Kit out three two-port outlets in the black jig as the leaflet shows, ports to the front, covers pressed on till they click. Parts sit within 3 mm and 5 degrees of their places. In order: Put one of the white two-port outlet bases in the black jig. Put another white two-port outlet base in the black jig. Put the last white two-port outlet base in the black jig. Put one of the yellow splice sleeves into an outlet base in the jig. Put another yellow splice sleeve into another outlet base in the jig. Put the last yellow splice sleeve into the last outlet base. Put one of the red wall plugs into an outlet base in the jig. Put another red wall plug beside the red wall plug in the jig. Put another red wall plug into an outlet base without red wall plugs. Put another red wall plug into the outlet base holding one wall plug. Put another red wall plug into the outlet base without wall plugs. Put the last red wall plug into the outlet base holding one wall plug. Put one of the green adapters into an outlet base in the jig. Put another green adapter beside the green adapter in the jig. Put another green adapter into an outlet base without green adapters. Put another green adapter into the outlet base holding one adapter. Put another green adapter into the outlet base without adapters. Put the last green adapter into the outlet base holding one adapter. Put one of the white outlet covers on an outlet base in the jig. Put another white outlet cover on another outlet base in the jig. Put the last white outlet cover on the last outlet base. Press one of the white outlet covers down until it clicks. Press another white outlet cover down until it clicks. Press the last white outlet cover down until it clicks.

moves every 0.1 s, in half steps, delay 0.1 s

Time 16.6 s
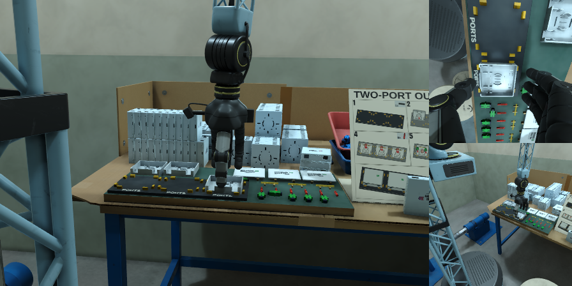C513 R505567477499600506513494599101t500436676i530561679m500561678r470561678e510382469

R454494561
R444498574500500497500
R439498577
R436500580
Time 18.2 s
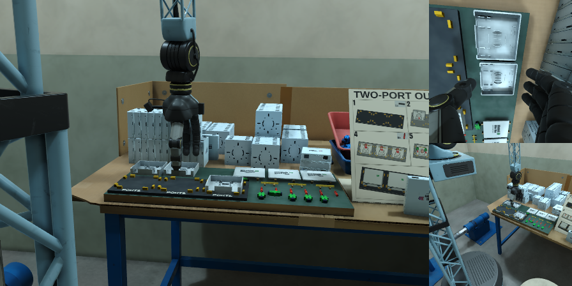C513 R476569516501600506513494599101t500436676i530561679m500561678r470561678e470386488

R499510499
R499512499
R500512497
R501512499
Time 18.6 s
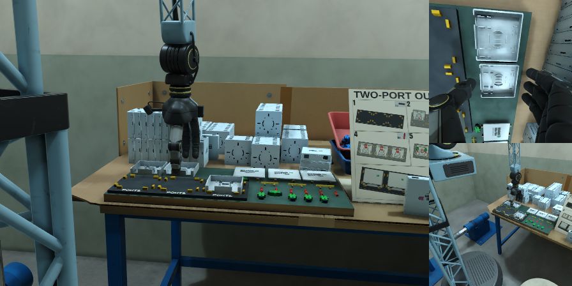C513 R476571515501600506513494599101t500436676i530561679m500561678r470561678e469388488

R501510501
R500510500
R500510500
R500512500
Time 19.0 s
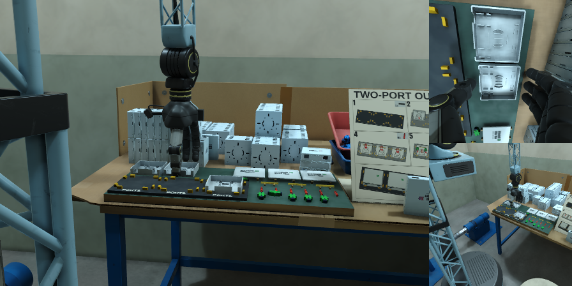C513 R476573515501600506513494599101t500436676i530561679m500561678r470561678e470391489

R500510500
hold
R500500500
hold
hold
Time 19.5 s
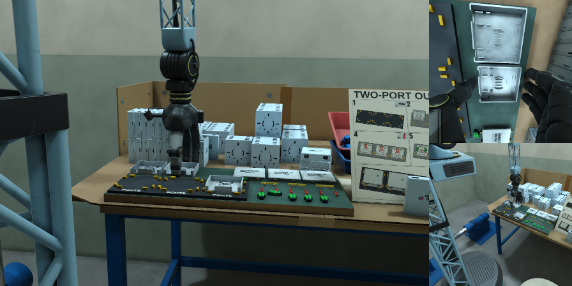C513 R476575515501600506513494599101t500436676i530561679m500561678r470561678e470392489

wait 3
Rt500502500i500499500m500499500r500498500
Rt500505500i500496500m500496500r500495500
hold
Rt500505500i500496500m500496500r500495500
Ri500496500m500496500r500495500
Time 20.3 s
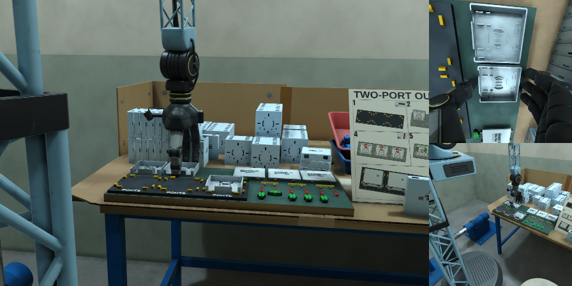C513 R476575515501600506513494599095t500439676i530558678m500558678r470557678e470392489

Rt500503500i500496500m500496500r500495500
Rt500503500i500496500m500496500r500495500
Rt500503500i500496500m500495500r500495500
Rt500504500i500496500m500495500r500495500
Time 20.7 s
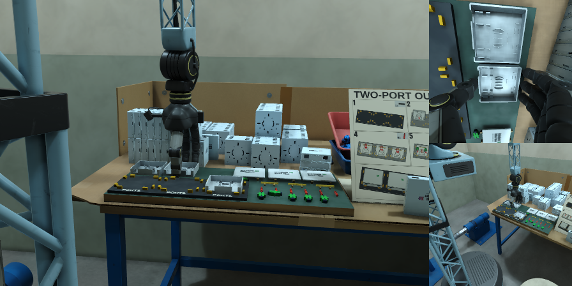C513 R476575515501600506513494599089t500442676i530554678m500554678r470552678e470392489

Rt500504500i500495500m500495500r500495500
Rt500501500i500495500m500495500r500500501
Ri500495500m500495500
Rt500502500i500500499m500500499r500499500
Rt500507500i500499499m500499499r500496499
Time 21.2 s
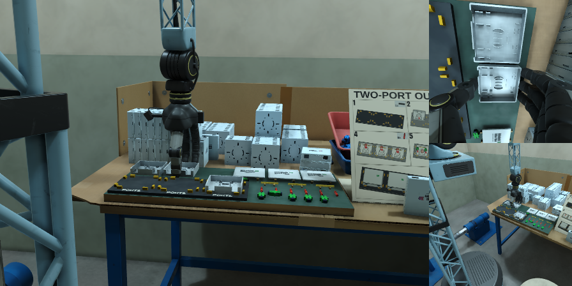C513 R476575515501600506513494599083t500442676i530549679m500549678r470550679e470392489

Rt500511500i500498499m500497499r500495499
Ri500496500m500496500
Rt500510500i500495500m500495500r500495500
R500496500r500494500
R500490500
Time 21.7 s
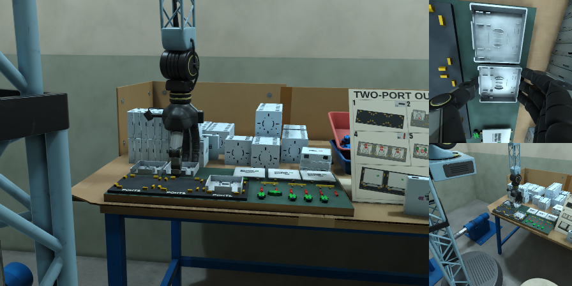C513 R476575515501600506513494599082t500444676i530550678m500549678r470549678e470392489

R500482500
R500476497
R502476489
R502480477
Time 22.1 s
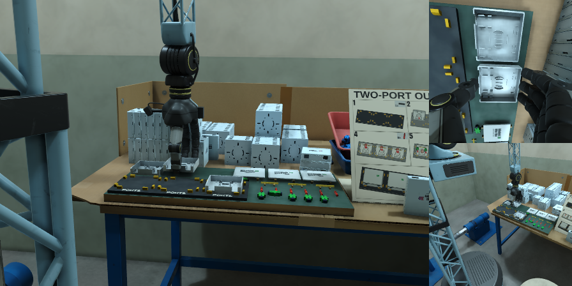C513 R476571515501600506513494599082t500444676i530549678m500549678r470549678e470389488

R503488456
R505494436
R507498416
R507500408
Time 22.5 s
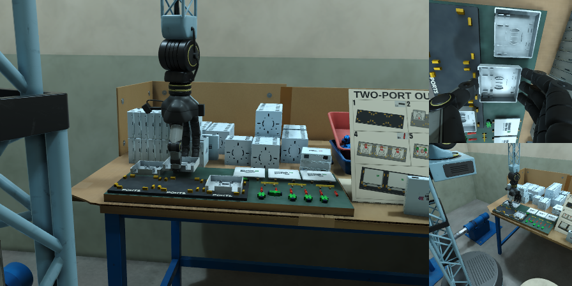C513 R477568504501600506513493599082t500444676i530549678m500549678r470549678e474385486

R509502406
R506502412
R504502429
R504502449
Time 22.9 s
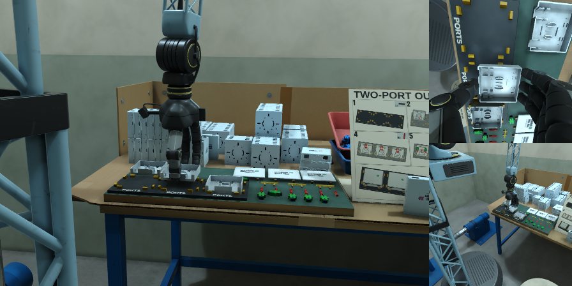C513 R478569485501600507513493599082t500444676i530549678m500549678r470549678e483384483

R503506470
R502508489
R501504499
R500500500
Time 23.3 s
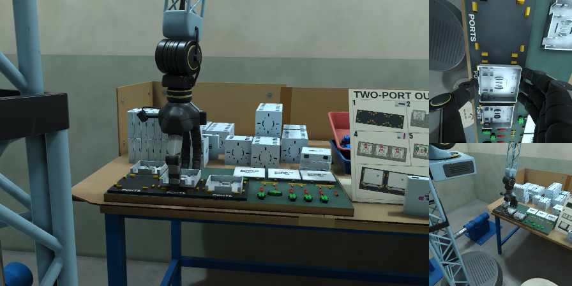C513 R479570479501600506513494599082t500444676i530549678m500549678r470549678e487385482

hold
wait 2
R500504500500498500500
R500508500499498501500
R500510500
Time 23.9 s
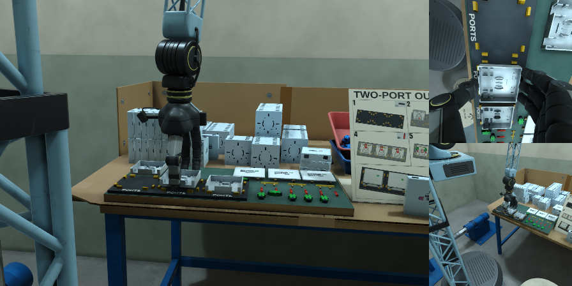C513 R479570479501600506513494599082t500444676i530549678m500549678r470549678e487386483

R500512500
R499512499
R499508499
R499504499
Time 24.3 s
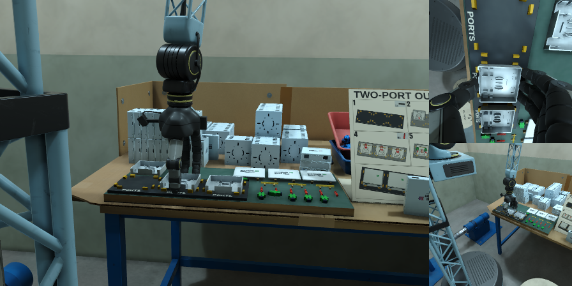C513 R479573479500600505513495599082t500444676i530549678m500549678r470549678e487388483

R500500500
hold
hold
hold
hold
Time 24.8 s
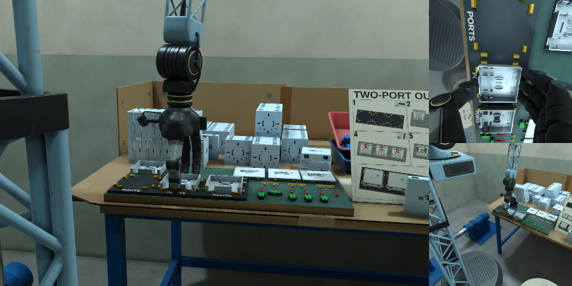C513 R479573479500600505513495599082t500444676i530550678m500549678r470549678e487388483

hold
Rt500507500i500497500m500496500r500496500
R499500499t500502500i500499500m500499500r500499500
Rt500499500i500501500m500501500r500501500
hold
R500500500t500499500i500501500m500501500r500501500
Rt500499500i500501500m500501500r500501500
Rt500496500i500504500m500504500r500504500
Rt500492500i500509500m500509500r500509500
Rt500492500i500510500m500510500r500510500
Rt500495500
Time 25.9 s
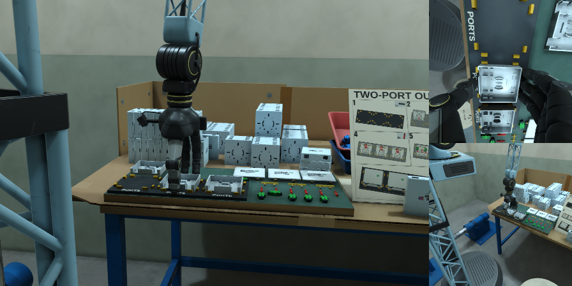C513 R478573479500600505513495599094t500438676i530556678m500556678r470556678e487388483

Rt500499500
Rt500501500
hold
R500496500
R500490500
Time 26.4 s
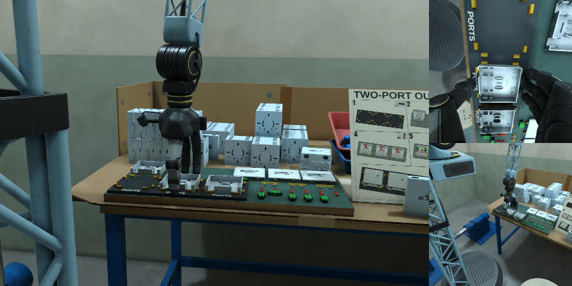C513 R478573479500600505513495599101t500436676i530561678m500561678r470561678e487388483

R500480500
R500474500
R496470507
R488472516
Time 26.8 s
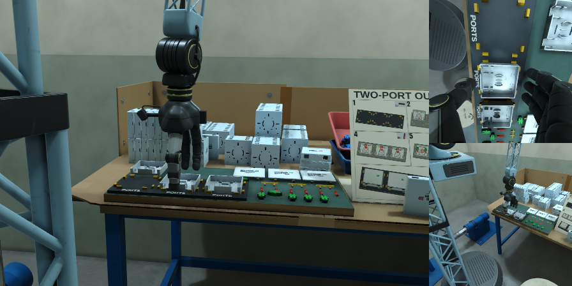C513 R478568479500600506513494599101t500436676i530561678m500561678r470561678e487385482

R475480532
R466488551
R454496566
R447500577
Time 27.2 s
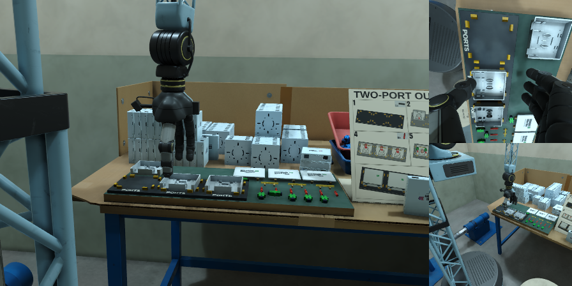C513 R473564488500600506513494599101t500436676i530561678m500561678r470561678e480380483

R444500579501502499500
R444500579
R446502578
R451506572
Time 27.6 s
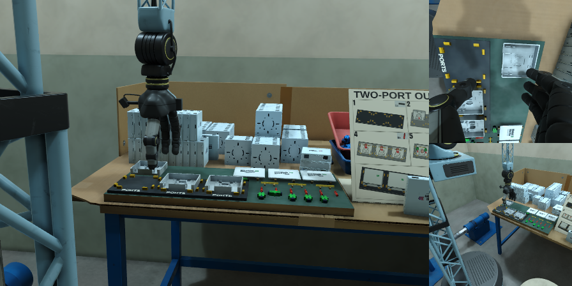C513 R461565505501600506514494599101t500436676i530561678m500561678r470561678e462380488

R461514556
R471518539
R485516522
R495510509
